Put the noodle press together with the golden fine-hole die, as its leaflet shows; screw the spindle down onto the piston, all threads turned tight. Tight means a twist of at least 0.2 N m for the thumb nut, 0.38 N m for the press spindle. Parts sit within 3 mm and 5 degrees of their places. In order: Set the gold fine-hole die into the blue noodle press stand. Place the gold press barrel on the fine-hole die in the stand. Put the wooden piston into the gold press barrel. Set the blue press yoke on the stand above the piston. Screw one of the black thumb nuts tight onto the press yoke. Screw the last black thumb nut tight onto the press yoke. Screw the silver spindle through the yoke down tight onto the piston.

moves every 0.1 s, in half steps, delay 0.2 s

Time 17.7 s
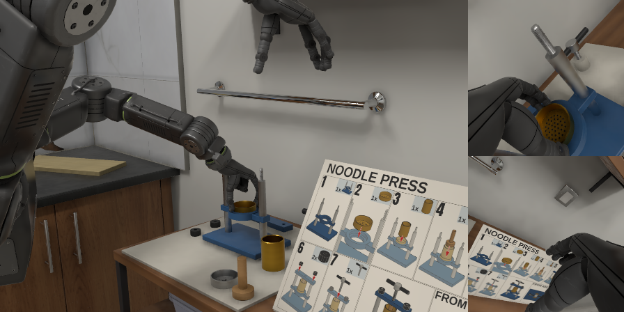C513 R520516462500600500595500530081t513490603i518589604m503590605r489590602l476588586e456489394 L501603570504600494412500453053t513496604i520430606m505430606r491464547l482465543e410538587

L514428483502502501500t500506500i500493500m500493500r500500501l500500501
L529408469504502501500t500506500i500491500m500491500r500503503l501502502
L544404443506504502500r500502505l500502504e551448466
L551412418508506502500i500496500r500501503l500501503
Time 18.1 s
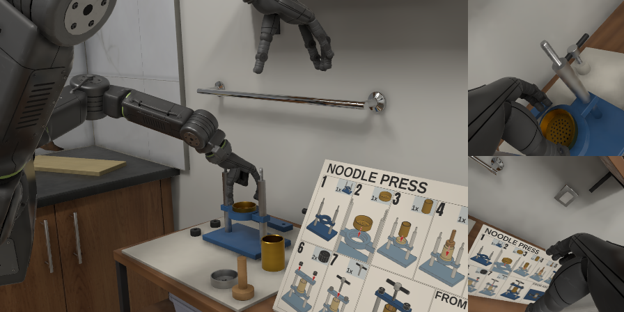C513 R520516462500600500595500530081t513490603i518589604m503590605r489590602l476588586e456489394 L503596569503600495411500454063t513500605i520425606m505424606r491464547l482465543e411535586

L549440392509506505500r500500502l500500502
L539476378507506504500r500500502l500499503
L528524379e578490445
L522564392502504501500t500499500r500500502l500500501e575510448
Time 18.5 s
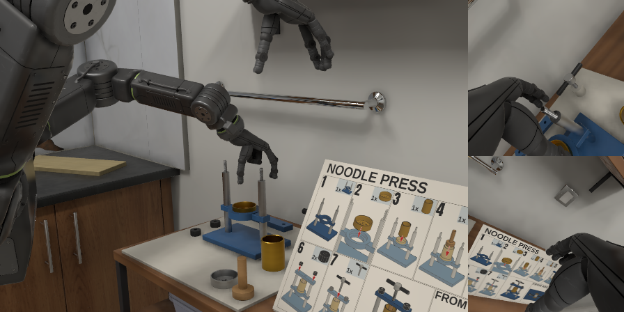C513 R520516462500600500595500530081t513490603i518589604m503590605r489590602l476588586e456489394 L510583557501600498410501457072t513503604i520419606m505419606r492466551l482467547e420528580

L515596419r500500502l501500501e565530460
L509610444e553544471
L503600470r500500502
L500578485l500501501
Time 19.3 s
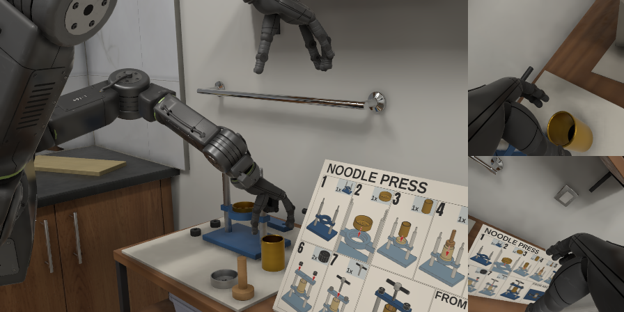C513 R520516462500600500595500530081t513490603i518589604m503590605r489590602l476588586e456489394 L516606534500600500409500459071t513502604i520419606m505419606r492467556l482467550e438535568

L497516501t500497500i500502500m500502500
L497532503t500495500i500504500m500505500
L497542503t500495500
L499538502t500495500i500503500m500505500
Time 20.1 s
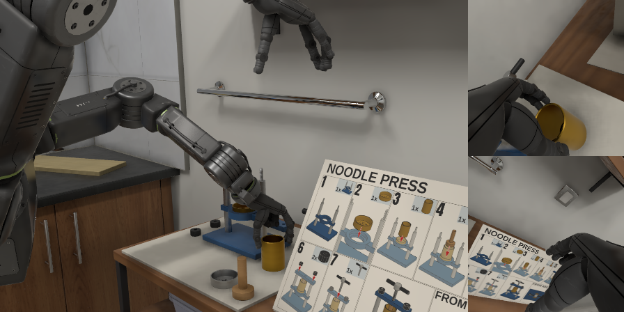C513 R520516462500600500595500530081t513490603i518589604m503590605r489590602l476588586e456489394 L516614535500600500409500459056t513494605i520425606m505427606r492467556l482467550e439539568

Lt500496500i500504500m500505500
Lt500501500i500504500m500505500
Li500504500m500501500
L498498499i500504500
L498494499i500505500
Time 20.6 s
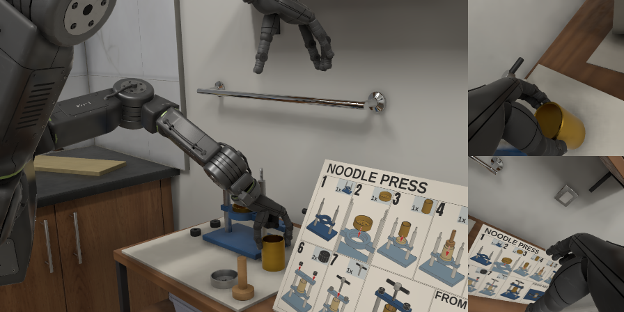C513 R520516462500600500595500530081t513490603i518589604m503590605r489590602l476588586e456489394 L516614535500600500409500459048t513493605i520431606m505432606r492467556l482467550e439540568

L496486499i500502500
L491460501t500494500i500502499m500504499r500500499e494474500
L479432506502500501500t501487499i499504499m500506498r500500498l501500498
L450408520504498501500t501483498i499507499m500508498r500500497
L419398535507498504500t501485498i499508499m500508498
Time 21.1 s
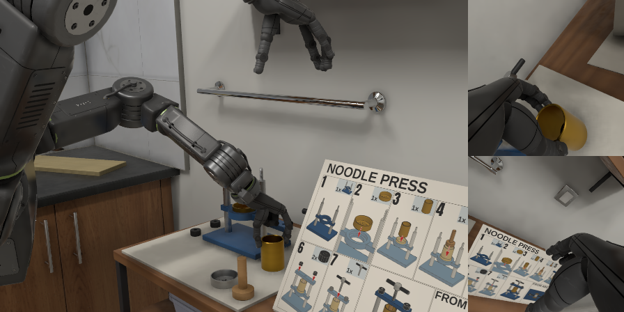C513 R520516462500600500595500530081t513490603i518589604m503590605r489590602l476588586e456489394 L515611535500600500409500459046t512492605i520433605m505433605r492467555l482467550e437536569

L402402557509496505500t500489498i500508499m500508499r500500498l501500498
L402412576510494507500t499504502i501500501m500499502r500500502l500500502e398456551
L432442562t499502502i501502501m500501502
Lt499501502i500502501m500502502
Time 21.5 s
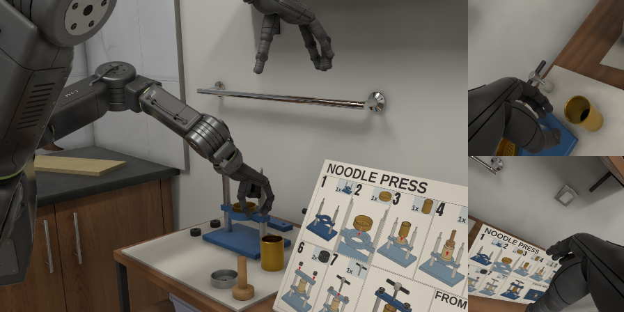C513 R520516462500600500595500530081t513490603i518589604m503590605r489590602l476588586e456489393 L505596540499600503409501458021t514475603i519442604m505442603r492467553l483467548e427529575

Lt500496500i500505500m500504500
Lt500495500i500505500m500505500
Lt500495500i500505500m500505500
Lt500495500i500505500m500505500
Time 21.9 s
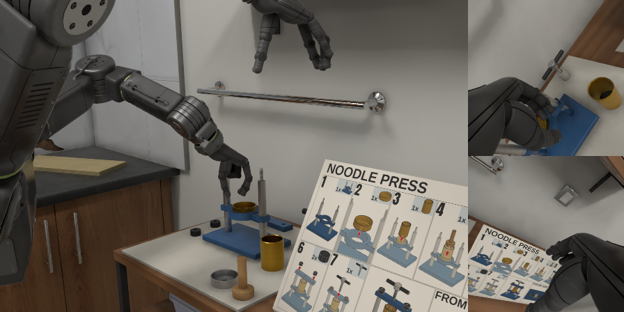C513 R520516462500600500595500530081t513490603i518589604m503590605r489590602l476588586e456489394 L496589548497600506410500456020t513476605i520444605m505444605r492467555l482467550e418526580

Lt500495500i500505500m500505500
Lt500495500i500505500m500505500
Lt500495500i500505500m500505500
L499500497t500502500i500499500m500498500
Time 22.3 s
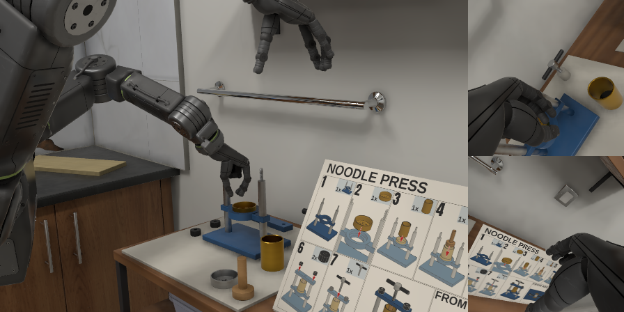C513 R520516462500600500595500530081t513490603i518589604m503590605r489590602l476588586e456489394 L496589548496600506410500456006t513470605i520451605m505451605r492467555l482467550e418526580

L507508483t500510500i500491500m500491500
L520518469499502497500t500516500i500486500m500485500
L547532452495504496500t500518500i500483500m500483500
L570546445493504496500t500518500i500482500m500482500
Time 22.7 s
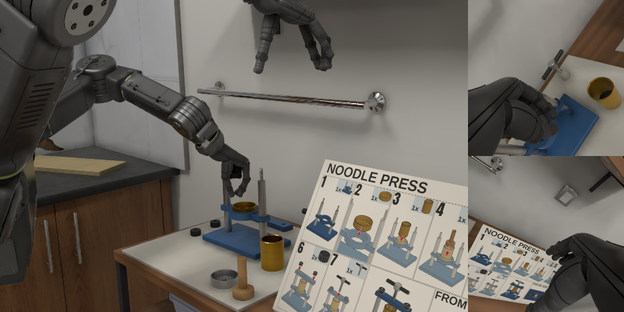C513 R520516462500600500595500530081t513490603i518589604m503590605r489590602l476588586e456489394 L497590547496600506410500456012t513473605i520448606m505448605r492467555l482467550e420526579

L583556445491504495500t500518500i500481500m500482500
L580562452491504495500t500516500i500484500m500485500e576536453
L559558466
L533550481t500505499
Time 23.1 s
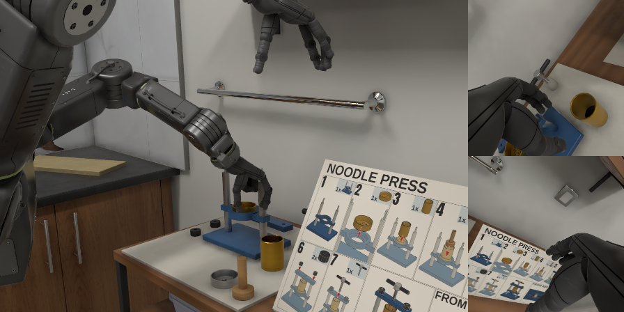C513 R520516462500600500595500530081t513490603i518589604m503590605r489590602l476588586e456489394 L509598538498600503409499458057t513495605i520425606m505426606r492467555l482467550e433531572

L513534494
L503516499499500497500
hold
hold
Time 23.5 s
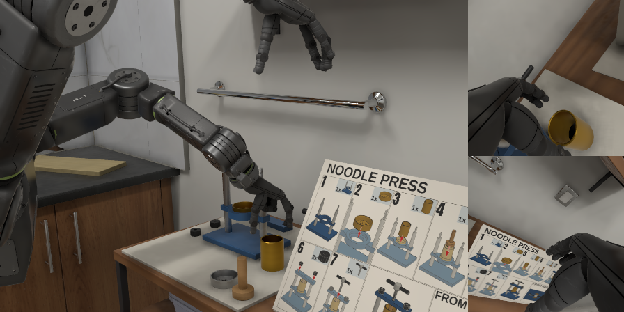C513 R520516462500600500595500530081t513490603i518589604m503590605r489590602l476588586e456489394 L515606535499600501409500459071t513502605i520419606m505419606r492467555l482467550e437535569

L498518499t500497500i500501499m500502499
L498536499500502500500t500494500i500503499m500504499
L498546499t500494500i500504500m500505500
L497542501t500494500i500506500m500505500
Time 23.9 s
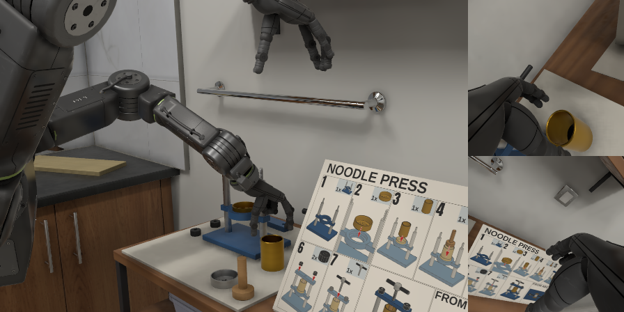C513 R520516462500600500595500530081t513490603i518589604m503590605r489590602l476588586e456489394 L515607535500600500409500459070t513502604i520419606m505420605r492467555l482467550e437535569

L497530501t500494500i500506500m500505500
Lt500494500i500505500m500505500
L498504499t500495500i500506500m500505500
Lt500495500i500506500m500505500
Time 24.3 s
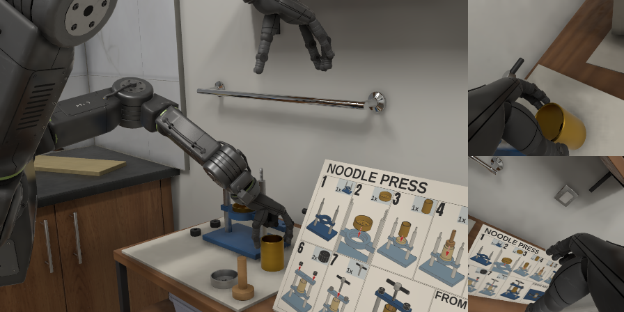C513 R520516462500600500595500530081t513490603i518589604m503590605r489590602l476588586e456489394 L515614535500600500409500460056t513494604i520426605m505426605r492467555l482467550e439540569

Lt500501500i500505500m500505500
Lt500501500i500501500m500505500
Lt500495500i500502500m500501500
Lt501484498i499506499m500504499r500499498l500500498
Lt502475496i499511499m500508498r500500497
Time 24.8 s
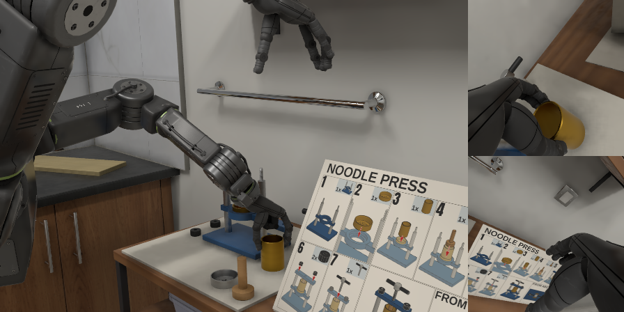C513 R520516462500600500595500530081t513490603i518589604m503590605r489590602l476588586e456489394 L515615535500600500409500460048t513492604i520432605m505433605r492467555l482467550e439540569

Lt502474495i499512498m500510497l501500498
L498496499t502474495i499514498m500512497r500500498l501500498
L498486499r500500498
L491460501r500500498l500500498e491474503
L481430507r500500498l500500498e478456510
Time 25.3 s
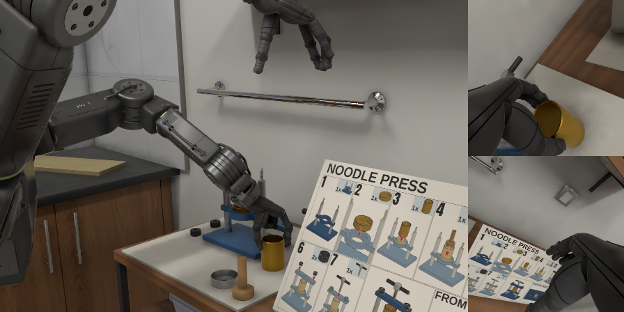C513 R520516462500600500595500530081t513490603i518589604m503590605r489590602l476588586e456489394 L515615535500600500409500460044t513489604i520432605m505433605r492466552l483467547e439540569

L450408520504498501500
L422396534506496502500r500500498l500499498
L402398557509494505500
L401406580511494506500e395458553
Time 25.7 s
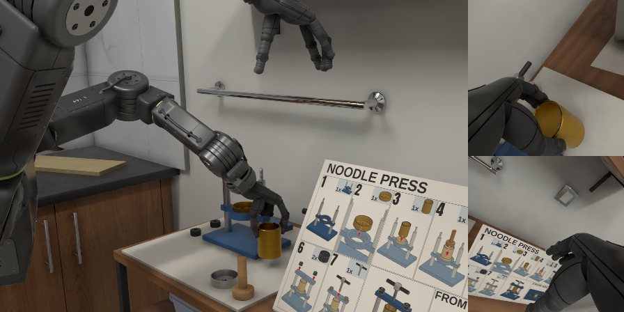C513 R520516462500600500595500530081t513490603i518589604m503590605r489590602l476588586e456489394 L512606536500600501409500459044t513489605i521432605m506433605r492467550l482467545e435534571

L425420602512494508500r500499499l500499499e402470544
L458432617514494509500e423482532
L507454616512494508500e466496514
L538478605512496508500e504502499
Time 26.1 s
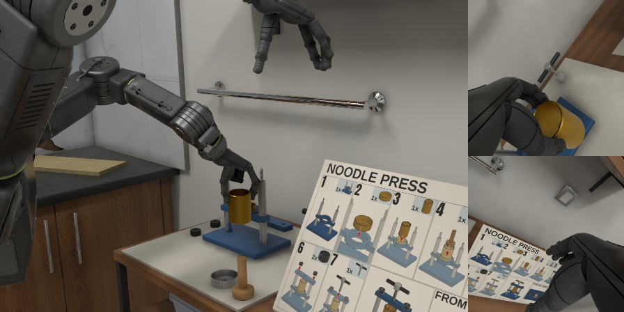C513 R520516462500600500595500530081t513490603i518589604m503590605r489590602l476588586e456489394 L497590549498600506410501456044t513489605i521432605m506433605r492466548l482466544e418526580

L544506573r499499499l500499499e523508493
L531522541506498502500
L513522517
hold
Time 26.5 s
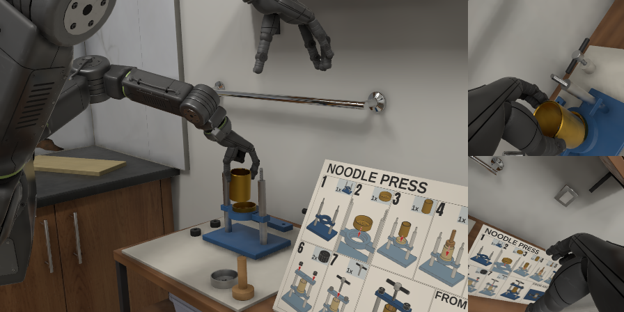C513 R520516462500600500595500530081t513490603i518589604m503590605r489590602l476588586e456489394 L500585567493599512411499454044t513489605i521432605m506433605r492465548l482465543e414526582

hold
hold
hold
hold
